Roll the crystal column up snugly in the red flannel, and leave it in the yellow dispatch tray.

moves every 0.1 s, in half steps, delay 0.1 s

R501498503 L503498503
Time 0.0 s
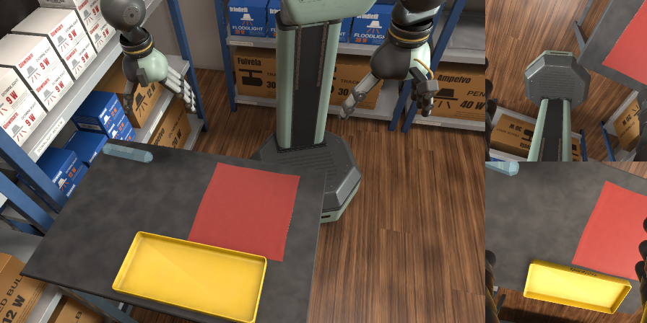C552 R440630393500600499599500512126t500425645i523574647m500574647r477574647e425539465 L558617368500600500401500488126t500576645i523426647m500426647r477426647e604535430

R495502507499496502500t500503500i500496500m500496500r500496500 L507504509500494500500t500496500i500504500m500504500r500504500
R486510514497488503500t500507500i500493500m500493500r500493500 L516514519500486500500t500493500i500507500m500507500r500507500
R469522524493476506500t500510500i500490500m500490500r500490500 L529528537500474500500t500490500i500510500m500510500r500510500
R454536536492464510500t500511500i500490500m500490500r500490500 L543542555500462500500t500489500i500511500m500511500r500511500
R443544542489456513500t500509500i500489500m500489500r500489500 L552552565499454502500t500490500i500511500m500511500r500511500
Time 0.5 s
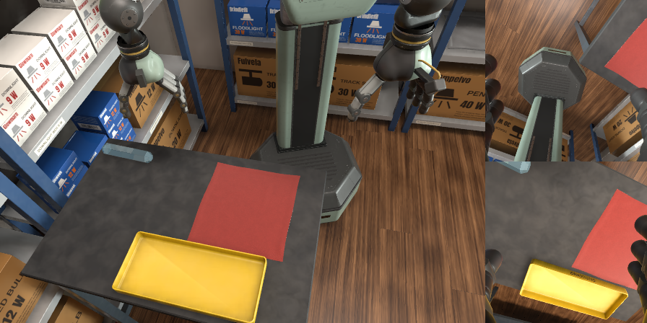C552 R433635398496600495595506529111t500434646i523563647m500563647r477563647e421542472 L563624375500600500405500469112t500566645i523436647m500436647r477436647e616537429

R435548546488452515500t500507500i500489500m500489500r500489500 L557558569500448500500t500492500i500511500m500511500r500511500
R435548546488450515500t500506499i500489499m500489499r500489499 L556558571500446500500t500494500i500511500m500511500r500511500
R431550546488450515500t500506499i500489499m500489499r500489499e500500566 L558560572500444500500t500494500i500511500m500511500r500511500
R433552547489450513500t500507500i500489500m500489500r500489500 L558560572500446500500t500494500i500511500m500511500r500511500
R435554546489452513500t500508499i500489500m500489500r500489500 L558560572502446501500t500492499i500511500m500511500r500511500e570534512
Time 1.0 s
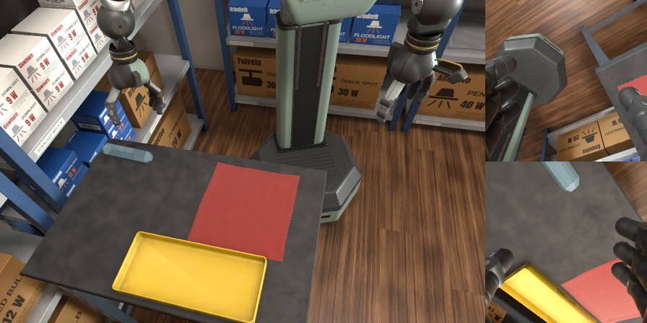C552 R414650410489597480570522568086t500443645i523547646m500547646r477547646e419545491 L579640394500600499432499426086t500556646i523453647m500453647r477453647e642547429

R444556540489458513500t500509499i500494500m500494500r500494500 L553560568502448501500t500491499i500511500m500511500r500511500
R447562537489462511500t500510500i500495500m500495500r500495500 L552562565500450500500t500490500i500512500m500512500r500512500
R450566536491462512500t500510500i500496500m500496500r500496500 L550566560500452500500t500490500i500512500m500512500r500512500
R455562532491466512500t500506500i500499500m500499500r500499500 L542568553500460500500t500490500i500511500m500511500r500511500
R464552527493474508500t500507500i500494500m500494500r500494500 L541572550503464499500t500490500i500505500m500505500r500505500
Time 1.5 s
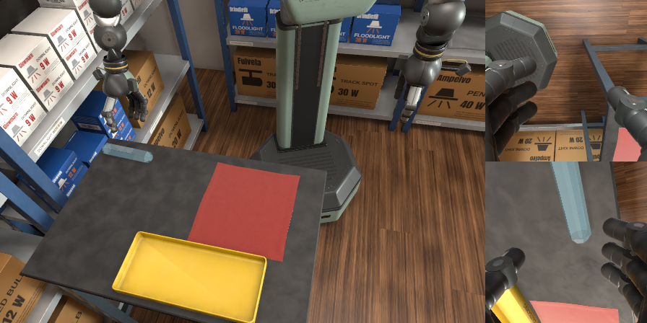C552 R399668420488594467537535586066t500455645i523539646m500539646r477539646e418549499 L593658410499600499472499404058t500544645i523469647m500469647r477469647e658558432

R476534518496482505500t500501500i500499500m500499500r500499500 L538572547503464499500t500490500i500504500m500504500r500504500
R487518510497490503500t500503500 L537572544500466500500t500489500e528544505
Rt500506500i500498500m500498500r500498500 L535568543500468500500t500496500e528542506
Rt500515498i500493499m500493499r500493499 L529554537500474500500t500491498i500506499m500506499r500506499e521536506
R503498503t500502500i500501500m500501500r500501500 L522538526498482499500t500498500i500501500m500501500r500501500
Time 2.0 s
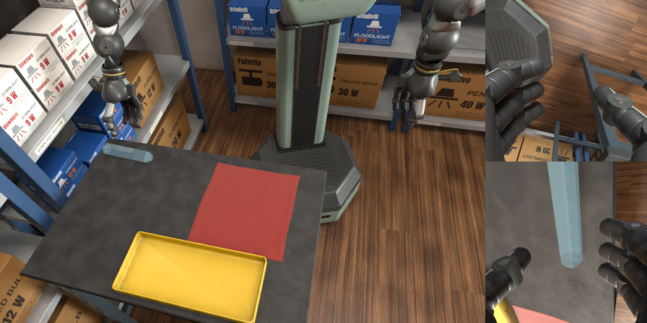C552 R395673422489593464529538588056t500462645i523536646m500536646r477536646e417551499 L602677422500600500503500400043t500534645i523473647m500473647r477473647e666571434

L512520513498490499500t500495500
L504506506500496500500t500492499i500502499m500502499r500502499
Lt500498500i500498500m500498500r500498500
hold
hold
Li500499500m500499500r500499500
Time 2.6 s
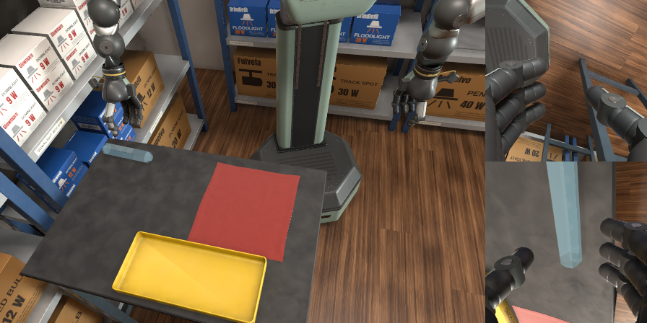C552 R395673422489593464529538588059t500461645i523538646m500538646r477538646e417551499 L604680423500600500507500400038t500529645i523473647m500473647r477473647e667573434

R501496503
R503496503 L503498503
R503496503
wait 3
R498506499500498500500
R496518494
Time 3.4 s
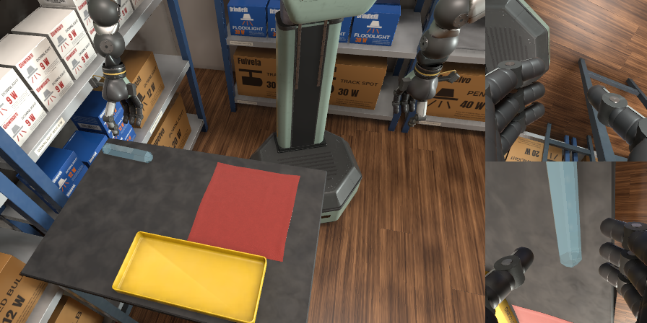C552 R395673422489593464529538588059t500461645i523538646m500538646r477538646e416551499 L604680423500600500507500400038t500529645i523473646m500473646r477473646e667573435

R494532489
R489546485
R490554481
R491554479
R494544483
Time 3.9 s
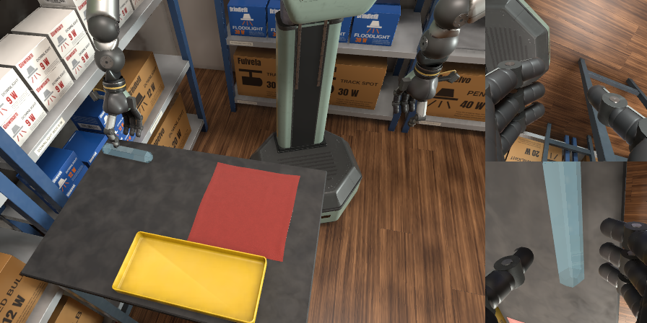C552 R393685417489593464528537588059t500461645i523538646m500538646r477538646e411561491 L604680423500600500507500400038t500529645i523473646m500473646r477473646e667573435

R498536489
R498526493
R500516496
R501508498
R500506500500498500500
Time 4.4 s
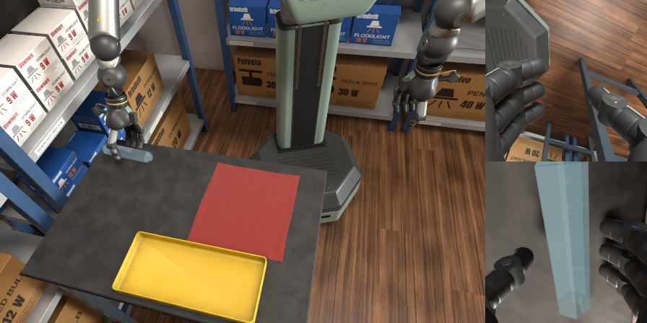C552 R391692415489593465528537588059t500461645i523537646m500537646r477538646e409566487 L604680424500600500507500400038t500529645i523473646m500473646r477473646e667573435

R500502500
Rm500501501
Ri500502501
R502502501497500501500m500501501r500501501
hold
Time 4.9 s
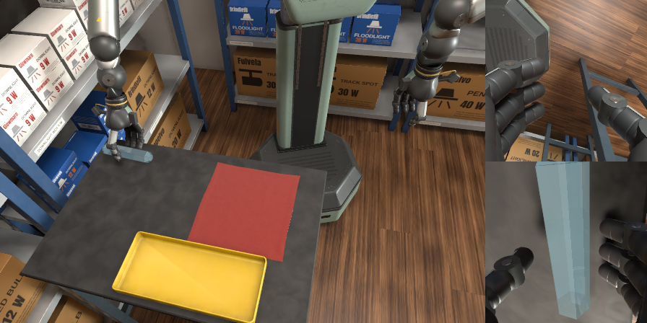C552 R391692414489593465528536589059t500461645i523538646m500538646r477538646e409566487 L604680423500600500507500400038t500529645i523473646m500473646r477473646e667573434

hold
Rt500502500i500499500m500498500r500498500
Rt500506500i500495500m500495500r500495500
Rt500509500i500491500m500491500r500491500
Rt500511500i500489500m500489500r500489500
Rt500512500i500488500m500488500r500488500
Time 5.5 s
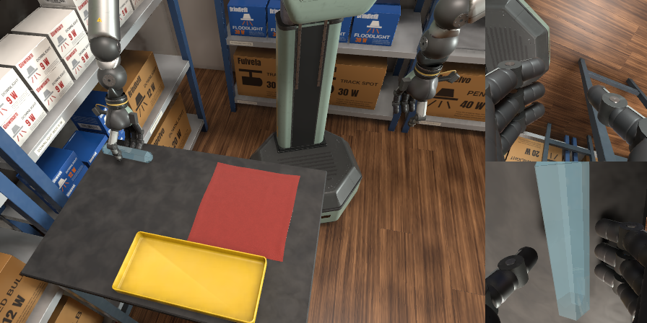C552 R391693414489593465528537589045t500467645i523530646m500530647r477531647e409566487 L604680423500600500507500400038t500529645i523473646m500473646r477473646e667573434

Rt500504499i500498500m500498500r500498500
Rt500514495i500494498m500493498r500493498
Rt500523490i500489496m500489496r500489496
R501494503t500529487i500485495m500484495r500484495
R501486503i500485495
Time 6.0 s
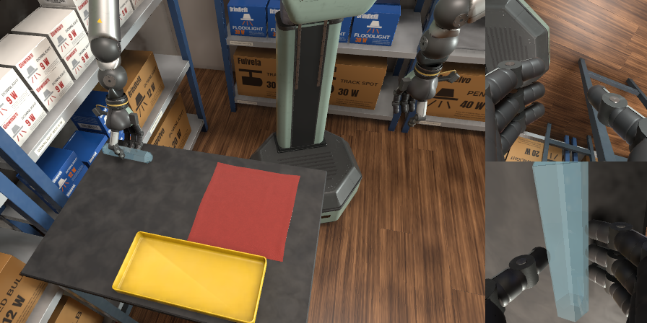C552 R391693414489593464528537589030t500477643i523525646m500525646r477525646e409566487 L604680423500600500507500400038t500529645i523473646m500473646r477473646e667573435

R504474501t500527488i500482495m500482495r500482495
R515454495t500527488
R531440486
R555440474i500483495
R575448461
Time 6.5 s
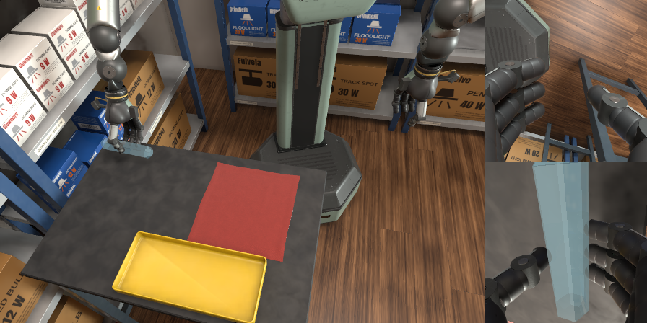C552 R398682411489593464528538588029t500477643i523524646m500524646r477524646e411560490 L604680423500600500507500400038t500529645i523473646m500473646r477473646e667573435

R592466450500498500500t500526489i500484495m500484495r500484495
R605484444
R613492441t500525489
R614494439
R613496441
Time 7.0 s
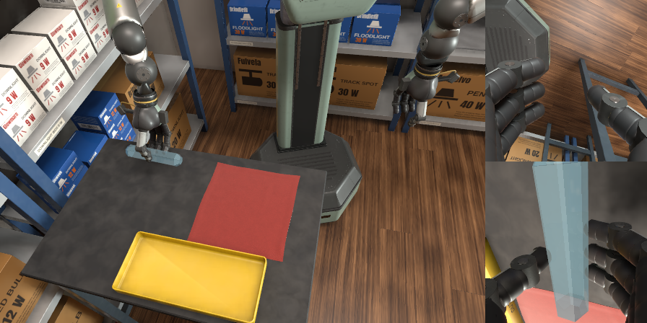C552 R426678394489593464527537589029t500477643i523524646m500524646r477524646e408571479 L604680423500600500507500400038t500529645i523473646m500473646r477473646e667573435

R616496438500498500500t500524490i500485496m500485496r500485496
R614496439499498502500
R610496442
R592496450e539604404
R573496460t500523491e537558420
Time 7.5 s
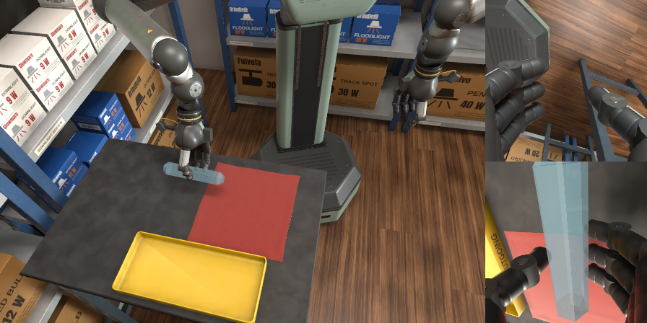C552 R455678378489593464526537589029t500477643i523524646m500524646r477524646e412604454 L604680423500600500507500400038t500529645i523473646m500473646r477473646e667573435

R569494467i500486496e538528425
R576502465e545512417
R584508455498498499500e556502410
R578516459t500522491i500487496m500487496r500487496e554498422
R564522467e548496437
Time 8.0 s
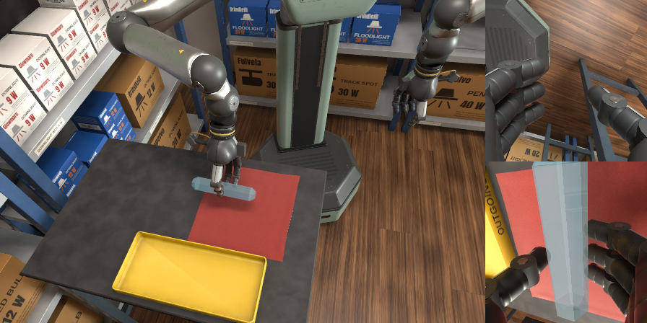C552 R476681366490593464526538589029t500477644i523524646m500524646r477524646e424607432 L604680423500600500507500400038t500529645i523473646m500473646r477473646e667573435

R547520478e536500456
R530512488t500521492e526498471
R516506498500500500500e515500484
R506500500e507500492
R501496503
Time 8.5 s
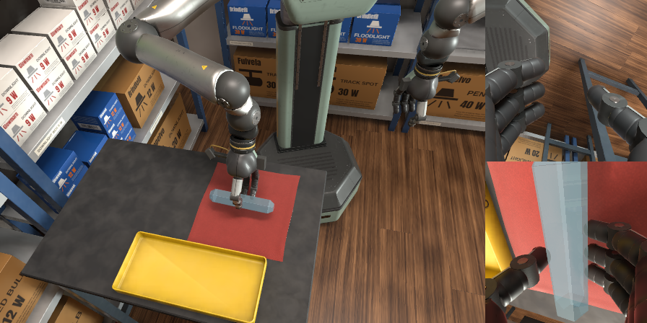C552 R483685362490593464526538589029t500477644i523524646m500524646r477524646e430607425 L604680423500600500507500400038t500529645i523473646m500473646r477473646e667572435

hold
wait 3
R503496503
R507496503 B501499498
R511494504500498500500 B502497497
R513494505 B503496496
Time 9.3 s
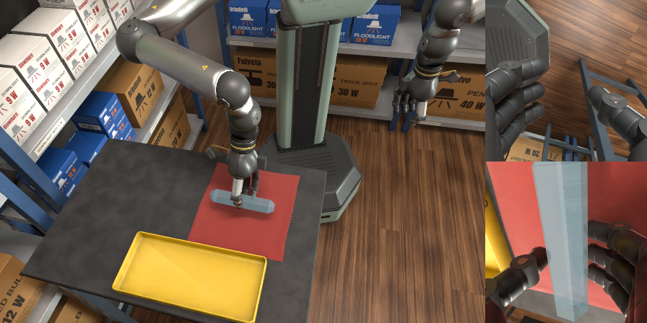C552 R483685362490593464526538589029t500477644i523524646m500524646r477524646e429607425 L603680423500600500507500400038t500529645i523473646m500473646r477473646e666572434

R517496507500498500500 B504496495
R521496508 B505496494
R525496508497496501500 B505495494
R529496509 B506494492
R530496512500496500500 B506493491
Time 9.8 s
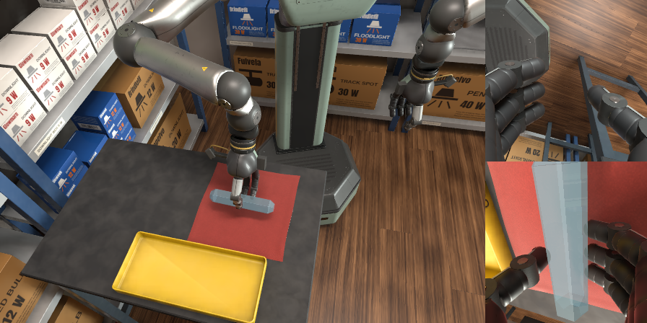C552 R483685361489592463525539589029t500477644i523524646m500524646r477524646e428608422 L599680419500600500505500400038t500529645i523473646m500473646r477473646e662573428

R531496510 B507492491
R534496511500496500500e521496478 B508492490
R538496513500494500500e524494477 B508491489
R541496511500494500500e526494476 B509491488
R542494514500496500500e525488473 B509490488
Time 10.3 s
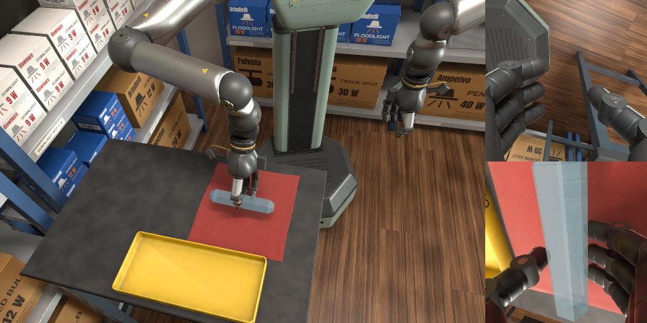C552 R483685361490592463525538589029t500477644i523524646m500524646r477524646e426608416 L592680412500600500501500400038t500529645i523473646m500473646r477473646e655573419

R544496515500496500500e531486471 B510489487
R546496514500494500500e531486471 B510489486
R548496514500494500500e533486470 B511489485
R550496515500494500500e538488470 B511488485
R550494515500494500500e535488471 B511488486
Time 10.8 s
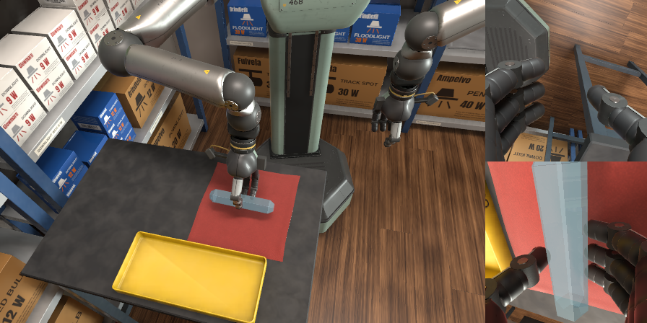C552 R483685361489592463525538589029t500477644i523524646m500524646r477524646e424604408 L581680404500600500496500400038t500529645i523473646m500473646r477473646e644572406

R548496514500494500500e539486470 B510488486
R551496518500494500500e539486470 B511488485
R551494518500494500500e541488471 B511488485
R550496515500494500500e539486472 B511488485
R553496514500494500500e543486472 B512488484
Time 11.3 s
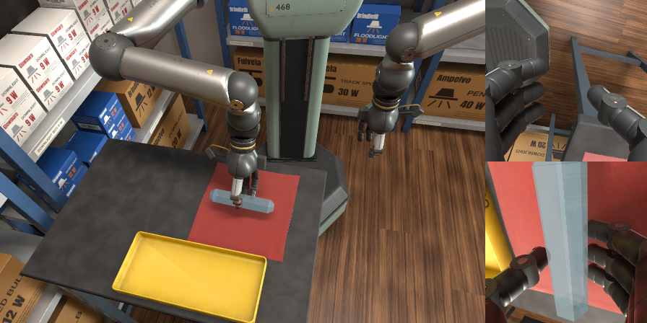C552 R483685362489592463525538589029t500477644i523524646m500524646r477524646e423600400 L569680396500600500490500401038t500529645i523473646m500473646r477473646e633573395

R552496516500494500500e542492474 B512488484
R550496515500494500500e546492475 B511488485
R547496516500494500500e545490477 B511488485
R547494516500494500500e543488478 B511488485
R548496514500494500500e545490479 B511488486
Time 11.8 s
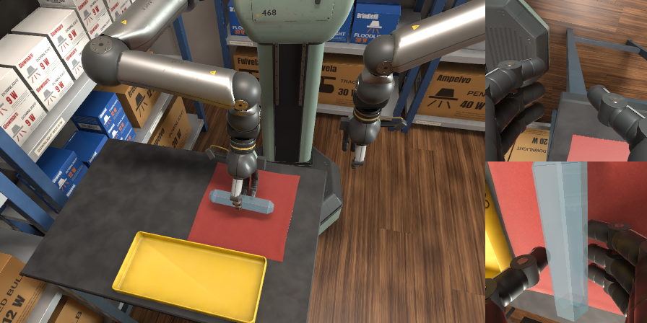C552 R483685361489592463525538589029t500477644i523524646m500524646r477524646e423598393 L557680388500600500484500401038t500529645i523473646m500473646r477473646e620572383

R546496514500494500500e542490480 B510489487
R544496515500494500500e539494483 B510490487
R542496514500494500500e538492485 B509490487
R541496511e538494485 B509490488
R536496512500496500500e533496487 B508491489
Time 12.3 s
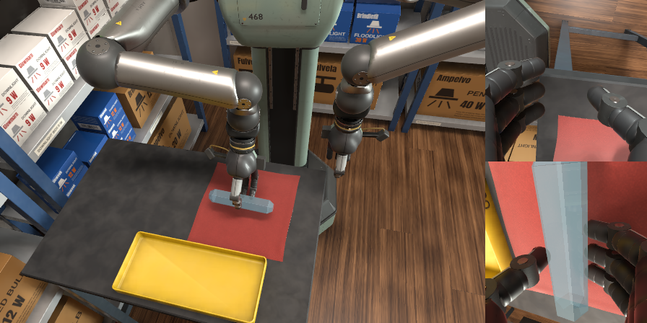C552 R483685361489593464525538589029t500477644i523524646m500524646r477524646e423596388 L545680381500600500479500402038t500529645i523473646m500473646r477473646e608573373

R534496511e530496488 B508492489
R534496511500496500500e528498489 B508492490
R528496511500496500500e523498492 B507493491
R526496510498496499500e523492492 B506493492
R524496509498496499500 B505494493
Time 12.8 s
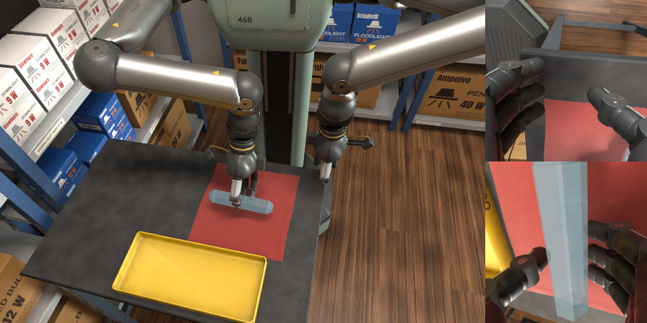C552 R483685361489593464525538589029t500477644i523524646m500524646r477524646e423594385 L537680377500600500475500403038t500529645i523473646m500473646r477473646e599573367

R521496508 B504495494
R517494507500498500500 B504496494
R515496506 B504496495
R511496504 B503497497
R507496505 B502498498
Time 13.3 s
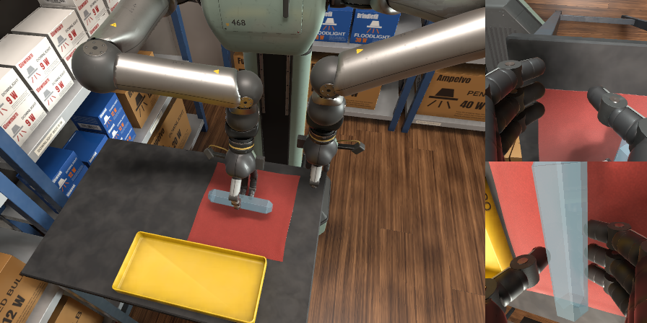C552 R483685361489592463525538589029t500477644i523524646m500524646r477524646e423594384 L532680374500600500473500404038t500529645i523473646m500473646r477473646e595573364

hold
hold
hold
hold
hold
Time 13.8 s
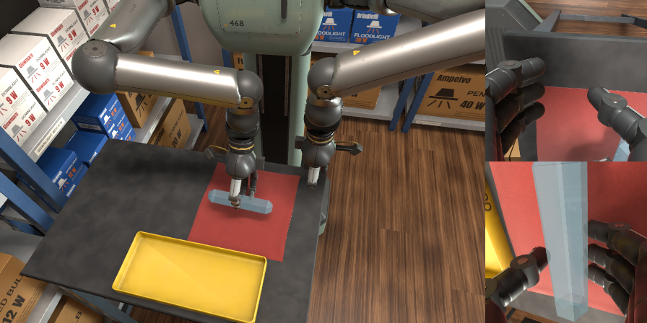C552 R483685361489592463526538589029t500477644i523524646m500524646r477524646e423594384 L531680374500600500473500404038t500529645i523473646m500473646r477473646e594573363

R503506503e503502499
R507518505e510496495
R509524505500498500500e517492496
R509522505e517488496 Le500504500
R505516504e514486497 Le500500500
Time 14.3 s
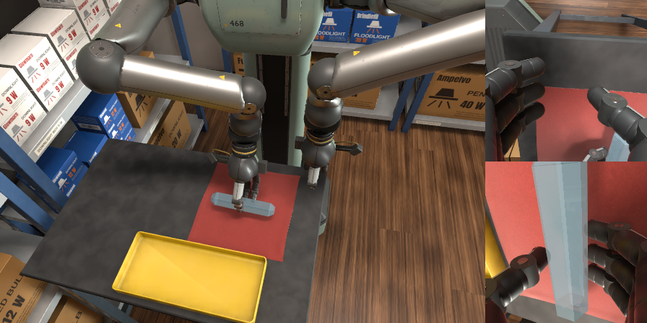C552 R485690361490593463525538589029t500477644i523524646m500524646r477524646e427593383 L531680374500600500473500404038t500529645i523473646m500473646r477473646e594573363

R500510504e509490499
R497504503e501492498
hold
hold
hold
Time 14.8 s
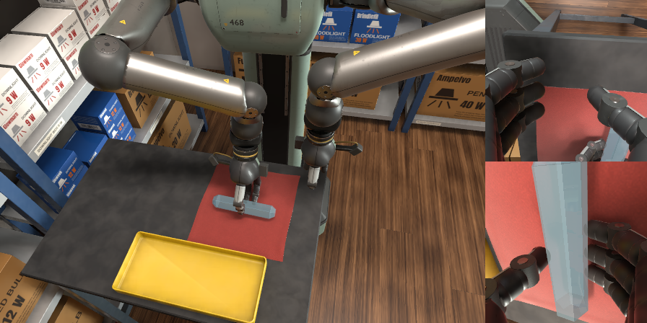C552 R485692362490593464525538589029t500477644i523524646m500524646r477524646e429591383 L531680374500600500473500404038t500529645i523473646m500473646r477473646e594573363

hold
hold
R499496504
R497496503
R497496503
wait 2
R497498503t500511497i500494498m500493498r500494498
R495496502t500501500i500499500m500499500r500499500e502482501
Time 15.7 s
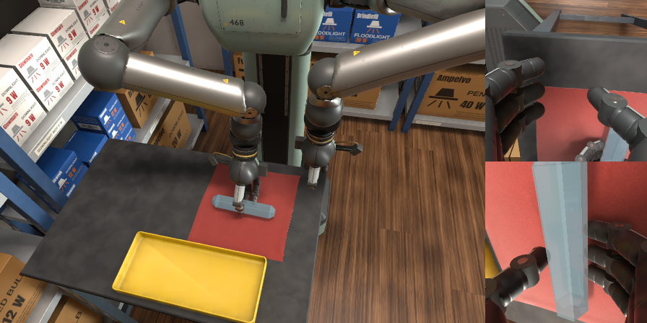C552 R484692362490593463525538589030t500476644i523524646m500524646r477524646e428592383 L531680374500600500473500404038t500529645i523473646m500473646r477473646e594573363

R497492503t500499500i500501500m500501500r500501500e507474498
R499486504e507478498
R500482506t500500499i500501500m500501500r500501500e506472500
R499476508502500501500t500499500i500501500m500501500r500501500e504466501
R496472511511500498500t500495500i500505500m500505500r500505500e492460505
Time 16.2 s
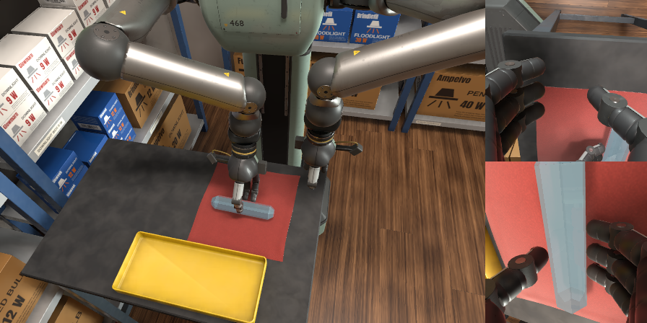C552 R484689362490593464525538589033t500475644i523526646m500526647r477526647e430584383 L531680374500600500473500404038t500529645i523473646m500473646r477473646e594573363

R493472512519500495500t500491501i500508500m500508500r500508500e470464510
R490472513524500492500t500491501
R490474513524500492500
R493482508515500495500t500496500
R498494506504500500500
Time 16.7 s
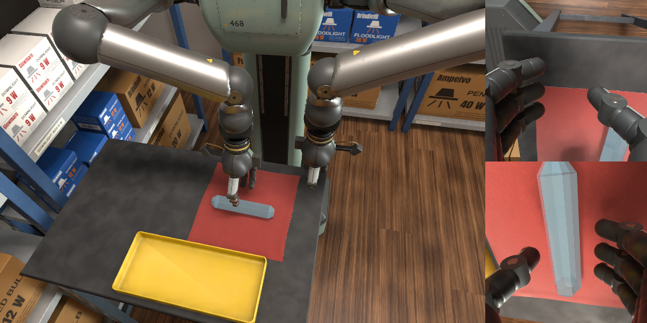C552 R482682365495598481526520594050t500466645i523534646m500534647r477534647e422577386 L531680374500600500473500404038t500529645i523473646m500473646r477473646e594573363

hold
Rt500499500
Rt500502500i500498500m500498500r500498500
R496500511503500499500t500505500i500495500m500495500r500495500 L490500503
R492500525507500498500 L479502505
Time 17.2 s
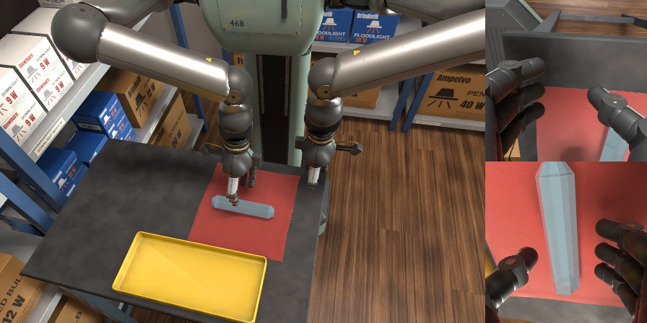C552 R482683366495598482526518595048t500466645i523533646m500532647r477532647e422578386 L530680374500600500473500404038t500529645i523473646m500473646r477473646e594573363

R490500541511500498500t500505500i500495500m500495500r500495500 L465504508
R487500557515500495500i500499500m500498500r500498500 L454508508
R484500564517500496500t500511498i500495499m500494499r500494499 L449510510
R484502564517500496500t500501500i500499500m500499500r500499500 L448510512
R485506556512500496500t500507498i500496499m500496499r500496499 L453512516
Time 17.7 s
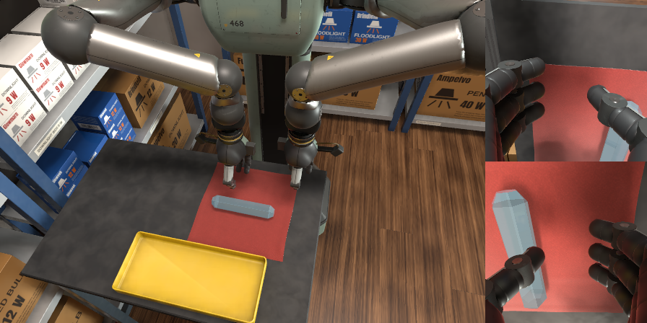C552 R479683381499600496527505596034t500474644i523527646m500526646r477526646e415580388 L518683376500600500473500404038t500529645i523473646m500473646r477473646e580575358

R486512548510500497500t500497500i500500501m500501500r500501500 L458516520
R487516538t500497500 L463518524e450512489
R487516529t500496501 L470518527
R490512520 L481512522
R495508513 L488508515
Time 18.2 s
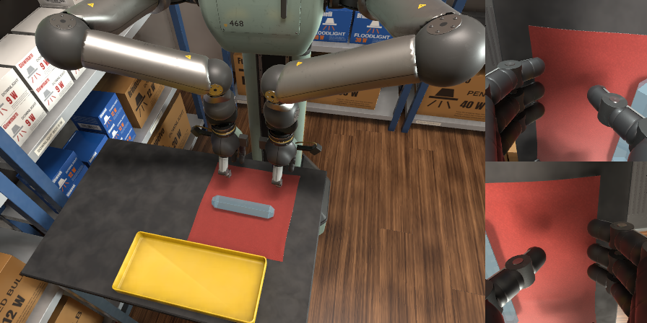C552 R476687391500600500527500596037t500472644i523527647m500527646r477527646e411583389 L509687382500600500473500404038t500529645i523473646m500473646r477473646e567579356

R498504506 L495504507
hold
hold
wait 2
L499498504
hold
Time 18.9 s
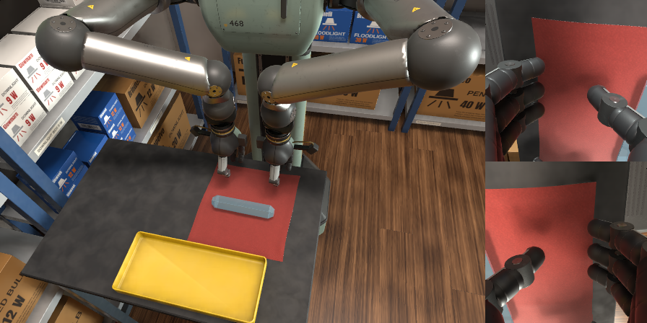C552 R475688391500600500527500596038t500471645i523527647m500527646r477527646e410584389 L508688383500600500473500404038t500529645i523473646m500473646r477473646e566579356

hold
hold
R501502503 L499502502
R499510502 L499510502
R500520500 L502520501
R500528500 L502528501
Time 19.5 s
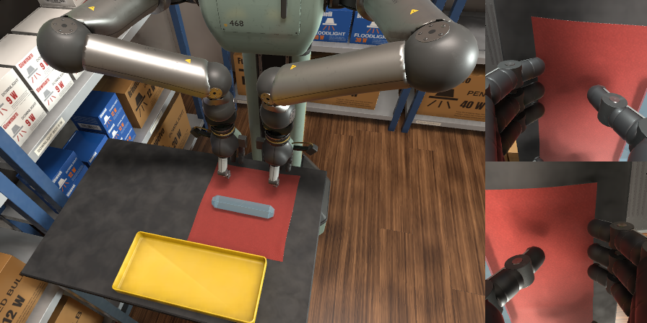C552 R475690391500600500527500596038t500471645i523527647m500527646r477527646e411586389 L508690383500600500473500404038t500529645i523473646m500473646r477473646e565581355

R500528500 L501528503
R500522500 L501522503
R500514500 L500514500500498500500
R499508502 L499508502
R499504502 L501504503500500500500
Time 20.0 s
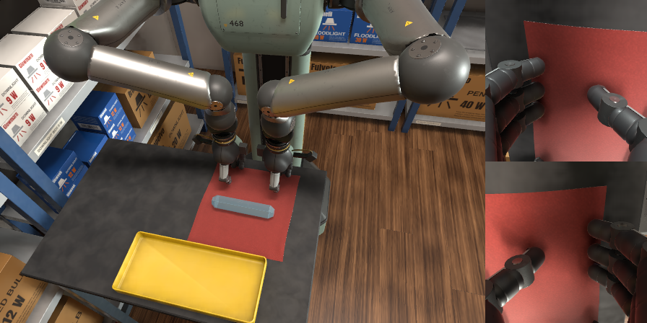C552 R475696390500600500527500596038t500471644i523527647m500527646r477527646e411590388 L508696383500600500474500404038t500529645i523473646m500473646r477473646e564586355

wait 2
Rt500500501
Rr500500501
Rm500500501
Ri500500499 Li500499501r500499501
R500504500t500503500i500496499m500497500r500497500 L500502500t500497500i500503500m500503500r500503500
R499502497t500505500i500495500m500495500r500495500 L499502497t500495500i500504500m500504500r500504500
R499500497t500505500 L500502496i500505500m500504500r500505500
R499500497t500505500i500496501m500495500r500495500 L500500496t500495500i500505500m500504500r500504500
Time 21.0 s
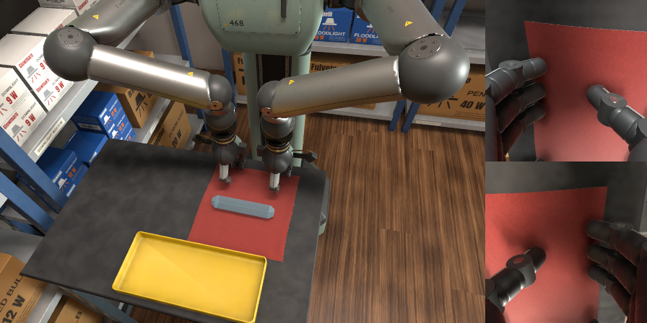C552 R475695390500600500527500596032t500474645i523524646m500524647r477524647e411589389 L508696383500600500473500404033t500527645i523476646m500476646r477476646e565586355

R500502496t500505500i500495500m500495500r500495500 L500500496t500496500i500504500m500504500r500504500
R500500496t500505500i500495500m500495500r500495500 L500500496t500496500i500504500m500504500r500504500
R499500497t500505500i500494500m500495500r500495500 L500500496t500496500i500504500m500504500r500504500
R498500495t500505500i500495500m500495500r500495500 L500502496t500496500i500504500m500504500r500504500
R498502495t500505500i500495500m500495500r500495500 L500500496t500496500i500504500m500504500r500504500
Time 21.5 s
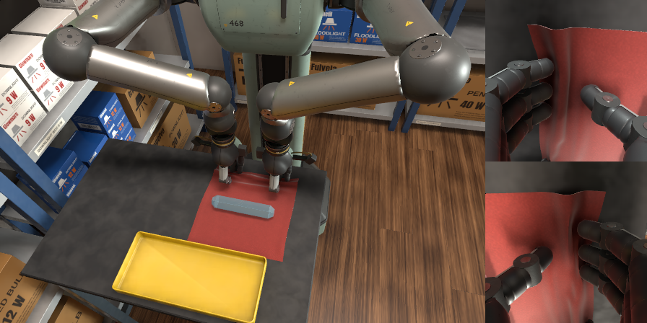C552 R475695388500600500527500596020t500480645i523517647m500518647r477518647e410589389 L508696381500600500473500404022t500521645i523481646m500481646r477481646e565586355

R499502497t500505500i500494500m500495500r500495500 L500500496t500496500i500504500m500504500r500504500
R499500497t500505500i500495500m500495500r500495500 L498502495t500496500i500504500m500504500r500504500
R499502497t500505500i500495500m500495500r500495500 L498500495t500496500i500504500m500504500r500504500
R500502496t500505500i500494500m500495500r500495500 L500500496t500497501i500504501m500504501r500504501
R499502497t500505500i500495500m500495500r500495500 L500502496t500497500i500504500m500504500r500504500
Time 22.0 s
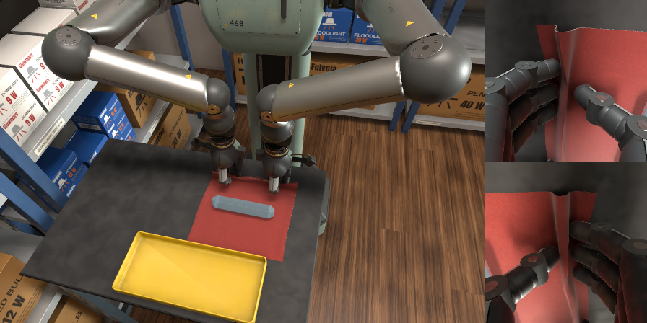C552 R474695387500600500527500596007t500486645i523510647m500511647r477511647e410589389 L507696380500600500473500404011t500515644i523487646m500487646r477487646e565585355

R499502497t500505500i500495500m500495500r500495500 L499502497t500496500i500504500m500504500r500504500
Rt500505500i500494500m500495500r500495500 Lt500496500i500505500m500505500r500505500
Rt500505500m500495500r500495500 L500502500m500505500
Rt500501500i500495500m500499500r500495500 Lt500496500i500504500m500504500r500504500
Rt500503499i500498500m500497499r500499500 Lt500496500i500505500m500505500r500504500
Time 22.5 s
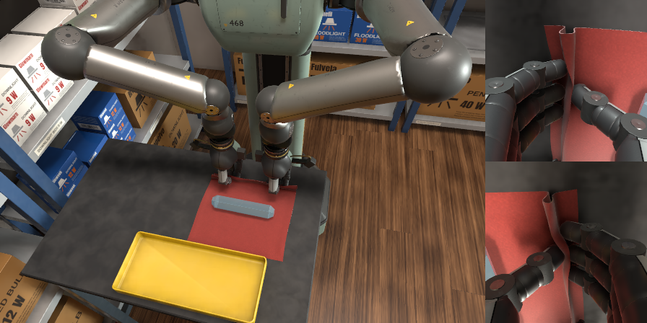C552 R474695386500600500527500596000t500490646i523503647m500507648r477504647e410589389 L507696379500600500473500404000t500511645i523493646m500493647r477493646e565585355

Rt500507497i500497499m500494498r500498499 Lt500496500m500505500r500504500
Rt500510496i500496498m500493497r500497498 Lt500501500i500505500r500504500
Rt500511495m500492497r500496497 Li500504500m500501499r500505500
Ri500497498r500496498 Lt500495498i500501499m500504498r500501499
Lt500492497i500502499m500505498r500502499
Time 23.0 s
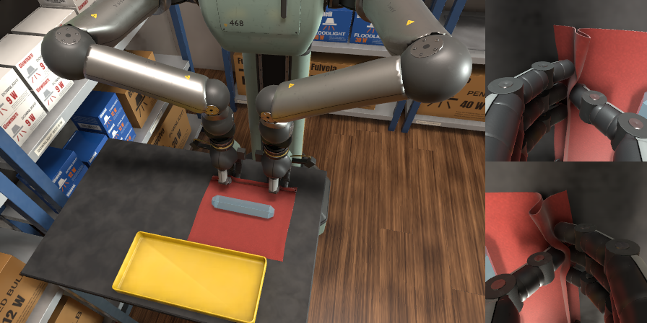C552 R474695386500600499527501596000t500490645i523498645m500508647r477501645e410589389 L507696379500600500473500404000t500512645i523499647m500494647r477498647e565585355

Lt500489496i500502498m500506498r500502498
Rr500498499 L501502503
hold
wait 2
R499500502 L502500501
R498496499503502499500 L501494498
